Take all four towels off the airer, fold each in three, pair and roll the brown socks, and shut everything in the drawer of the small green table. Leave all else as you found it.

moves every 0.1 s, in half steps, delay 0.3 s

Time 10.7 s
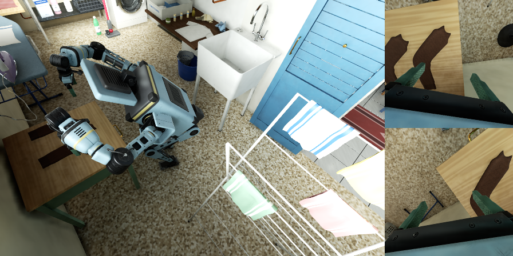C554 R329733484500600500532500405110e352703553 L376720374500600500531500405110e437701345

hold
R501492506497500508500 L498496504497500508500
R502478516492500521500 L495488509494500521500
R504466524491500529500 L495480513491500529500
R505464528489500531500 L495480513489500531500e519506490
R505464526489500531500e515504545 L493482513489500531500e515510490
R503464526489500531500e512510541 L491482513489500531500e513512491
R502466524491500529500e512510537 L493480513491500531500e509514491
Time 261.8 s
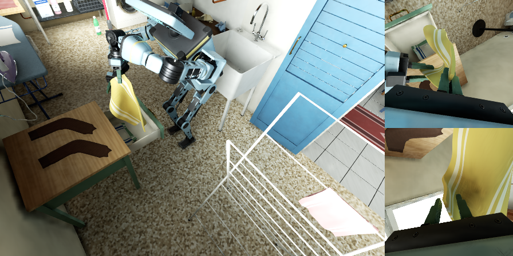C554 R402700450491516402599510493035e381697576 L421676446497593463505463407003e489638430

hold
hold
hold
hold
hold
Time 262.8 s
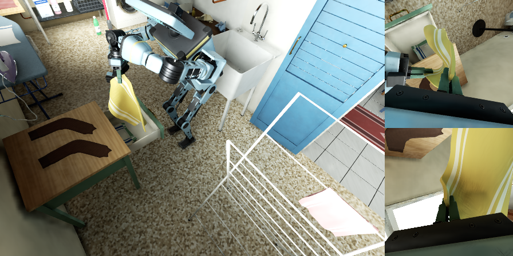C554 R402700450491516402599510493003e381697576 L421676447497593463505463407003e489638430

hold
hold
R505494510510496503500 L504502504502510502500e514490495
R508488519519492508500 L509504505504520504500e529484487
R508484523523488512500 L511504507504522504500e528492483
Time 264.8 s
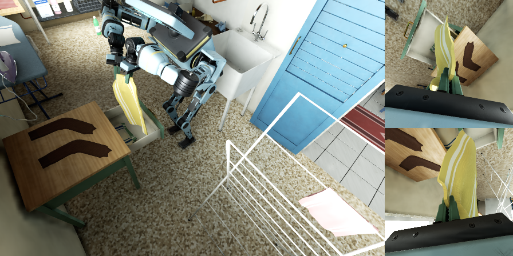C554 R409689469503570428590530532003e382644580 L429680452470594485454472416003e507643416

R511484527523490510500 L513506509506522503500
R509484527523488510500 L513506509506524503500
R507484525523488510500 L513504507504524504500
R507484525523490512500 L513506509504522504500
R507484527523490512500 L513506509505522506500
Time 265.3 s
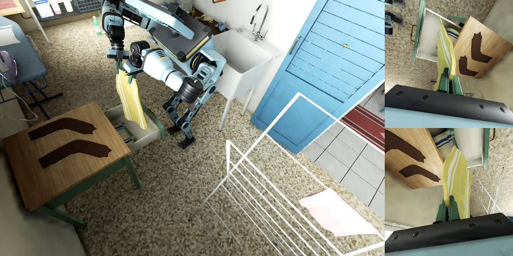C554 R412685476502584445583529547003e385637579 L432681454464593497438474426003e512648412

R507486525523490510500e506492483 L511504507504522504500
R504490516515494507500e501502486 L506502503502514502500
hold
hold
hold
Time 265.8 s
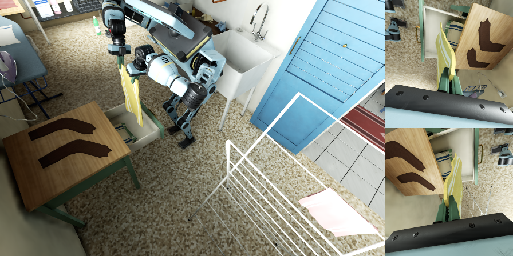C554 R414681483498593463575526561003e388632575 L435683457461592508425474439003e517653409

hold
R498508500e487530493 L502508498e494520499
R498524500502500500500e470582481 L502524498500498498500e479560494
R496542500e463620472 L500542496e469594493
R496552498e467630469 L500552496500500496500e467604495
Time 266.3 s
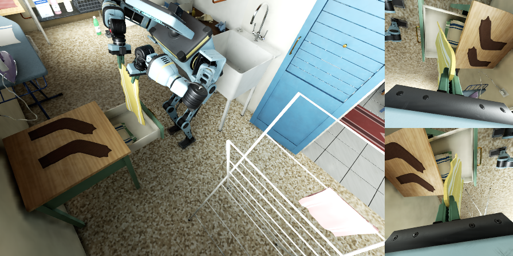C554 R414681483497593464575526561003e388633574 L435683457461592509425474439003e517654409

R498548500e477610472 L500546498500500498500e474586497
R500542502e485594475 L502542498e478574500
R502536502e490582477 L502536500e480568500
R500534500e493582475 L502534500e478566502
R500526500e495578472 L502526500e474560505
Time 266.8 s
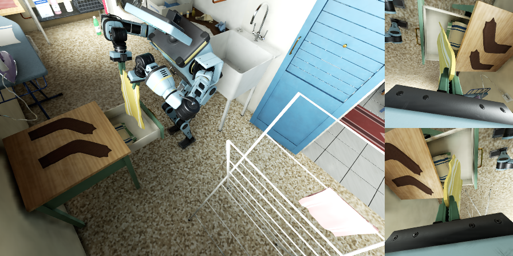C554 R413692483498593464575525561003e380660568 L435694456462592510425475439003e511675408

Re499558474 L502512500498500500500e480540504
R500500502 Le488516503
hold
hold
hold
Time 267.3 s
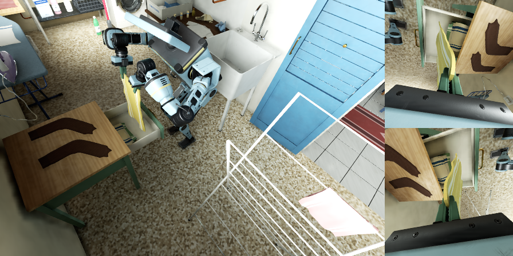C554 R414698483498593464575525561003e378681561 L435700456461592509425474439003e506692408

L500502498
hold
hold
hold
hold
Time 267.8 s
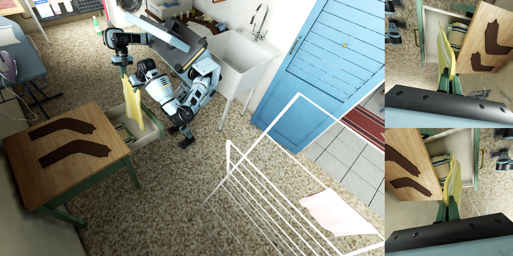C554 R414698483497593464575526561003e378682561 L435700457461592509425474439003e505692409

hold
hold
hold
hold
hold
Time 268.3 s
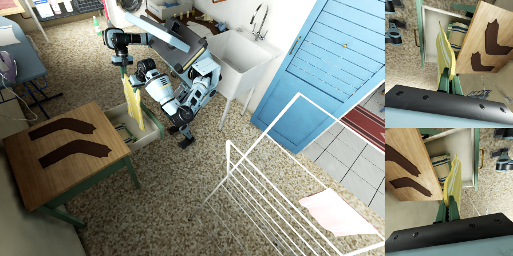C554 R414698483497593464575526561003e378682561 L435700457461592509425474439003e505692409

hold
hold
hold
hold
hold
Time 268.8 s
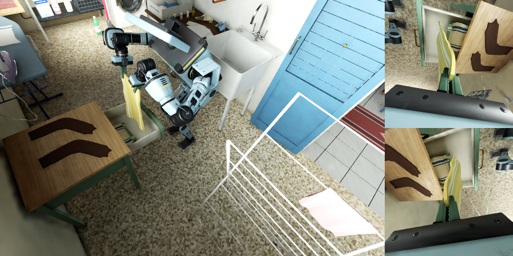C554 R414698483497593464575526561003e378682561 L435700457461592509425474439003e505692409

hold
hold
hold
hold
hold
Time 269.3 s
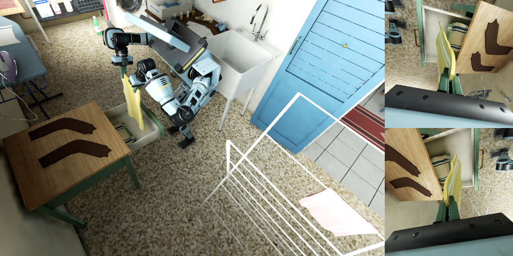C554 R414698483497593464575526561003e378682561 L435700457461592509425474439003e505692409

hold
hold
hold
R511512509502500498500 L511512509500500496500e508490497
R522522518504500498500 L520522518501500494500e517490492
R526526521504500498500 L524526522503500494500e515494494
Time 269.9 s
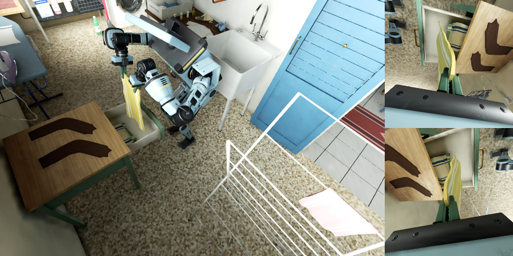C554 R414698483497593464575526561003e378682561 L435700457461592509425474439003e505692409

R526526521506498495500 L526526521503500494500
R526526519506498495500 L526526521504500496500
R526528519506500495500 L524526522504500496500
R528526521504500496500 L524526522503502494500
R526524519504500496500 L522526520503502494500
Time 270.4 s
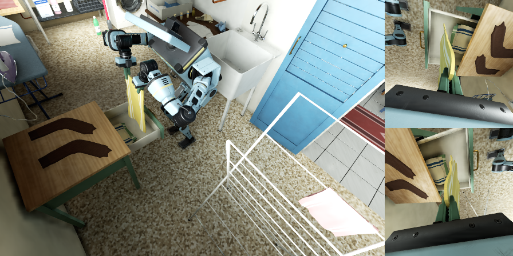C554 R419703487500594466576522562003e378684562 L440705461464593510425478438003e508692407

R515526512 L513526513504500496500
R504528504 L504528504
R500526500 L500528500
R498526498502498498500 L498526498
R487530491 L489530491500500498500
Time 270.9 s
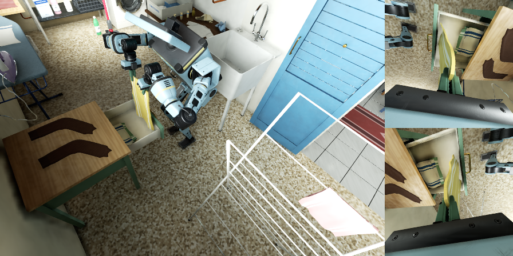C554 R425710491502595469576518562003e377688562 L446712466468594513424483438003e509695407

R476532482502500498500 L480532482502500496500
R474534479504500496500 L473534477504500496500
R473534477504500496500 L473534477504500498500
R473534477 L473534477502500498500
R474534479502500498500 L473534477502500496500
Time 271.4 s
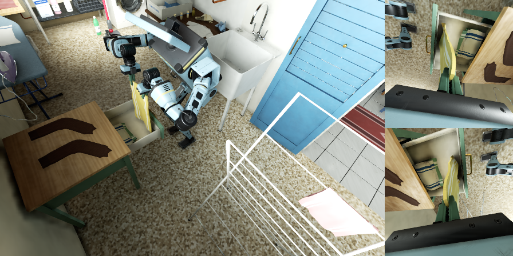C554 R422718490504595470576516563003e377693564 L443720464470594514423484438003e511700407

R472534479502500498500 L473534477
R472534479504500498500 L473534477502500498500
R472532479504500498500 L473532477502500498500
R471534477502500498500 L473534477502500498500
R471534477502500498500 L473534477502500498500
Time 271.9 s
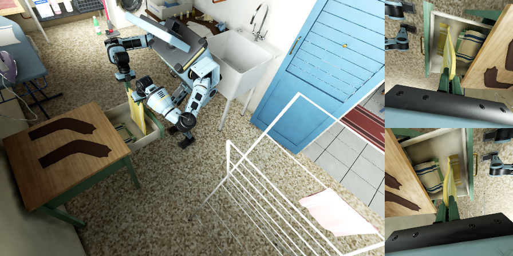C554 R415727483507596472577513563003e378699564 L436729458472595516423488437003e511705408

R474530481502500498500 L476532478502500498500
R485518488 L484520486502500498500
R494506497
hold
hold
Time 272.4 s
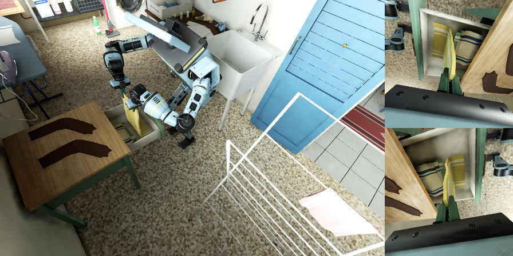C554 R408736477509596475577509563003e379703562 L429738451474595518423491437003e509710410

hold
hold
hold
hold
hold
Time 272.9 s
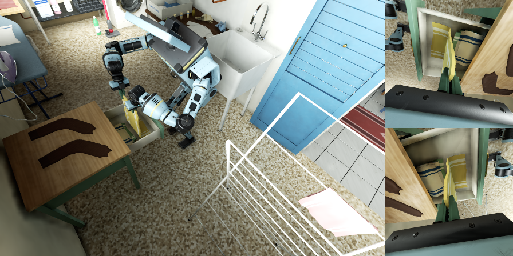C554 R407737477509596474577510563003e379704562 L428739451474595518423491437003e509710410

hold
hold
hold
hold
hold
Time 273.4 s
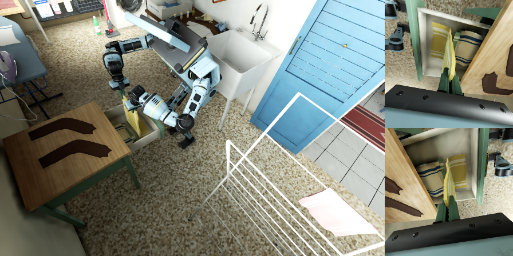C554 R407737477509596474577510563003e379704562 L428739451474595518423491437003e509710410

hold
hold
hold
hold
hold
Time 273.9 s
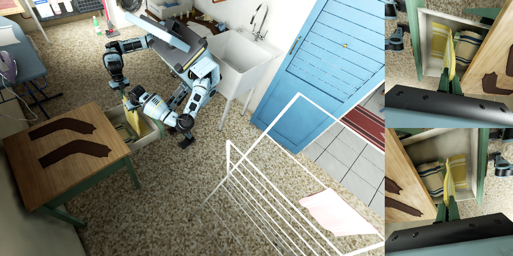C554 R407737477509596474577510563003e379704562 L428739451474595518423491437003e509710410

hold
R507516505504500496500 L507516505502500496500
R513532511505500493500 L513532511503500494500
R515540512505502493500 L515540512505500493500
R517540512505502493500 L515538512505500493500e510514501
R517540512507500493500 L513538513505500493500e512512499
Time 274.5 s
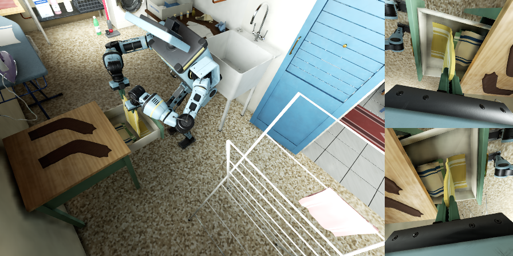C554 R407738477510596475577508563003e379705562 L428740451475595519423492437003e509710410

R515538512505500493500 L514538515505500493500
R518536514503500494500 L518538516506500495500
R520534518504500496500 L520534516504500498500
R522534518504500496500 L522534516502500496500
R522534518504500496500e501512510 L522534516502500496500
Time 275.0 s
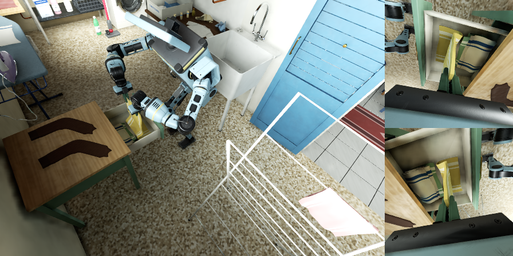C554 R412749480516597480578500563003e380711563 L432751455481595523422500437003e512715410

R520534518 L520534518504500496500
R520534518504500498500 L520534518
R522534518504500496500 L522534518504500498500
R522534516 L522534518504500496500
R522534518504500496500 L522536516
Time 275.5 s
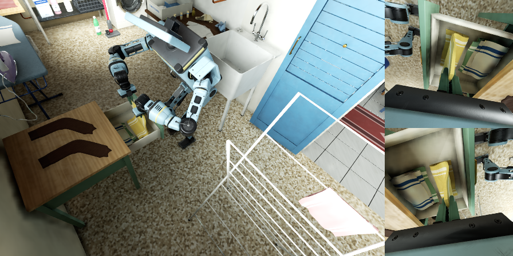C554 R417758485519597482578496563003e381715567 L438760459483595526423504437003e515720411

R520534518 L520534516502500498500
R520534516502500496500 L520534516504500496500
R520534516504500496500 L520534516504500496500
R511536509506500495500 L511538509505500493500
R502538502507500493500 L502540500507500491500
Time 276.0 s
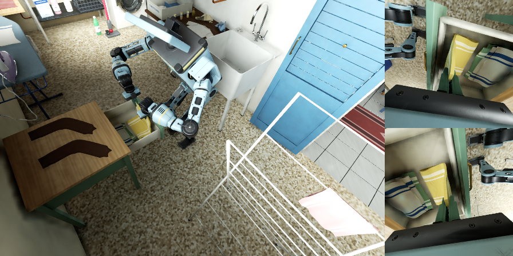C554 R423768489522596485578492563003e382721569 L443770464486595528423507437003e519725412

R496540498507500491500 L496540496507500491500
R496538496507500491500 L496536496507500491500
R498524498 L498522498
R500508500502500498500 L500508500
hold
